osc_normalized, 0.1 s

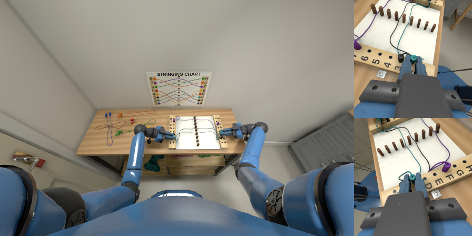R 525 -328 869, 21 79 -58, 97 -26 0, 15. L 496 31 870, 11 -81 -57, -99 -14 0, 14. Base. Camera 105 -1 1597, 60 -1 -80, -1 -100 0

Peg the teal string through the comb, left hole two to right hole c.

[0.000, 0.000, -0.018, 0.000, 0.000, 0.000, 1.00, 0.001, 0.000, -0.013, 0.011, 0.000, -0.003, 1.00, 0.000, 0.000, 0.000]
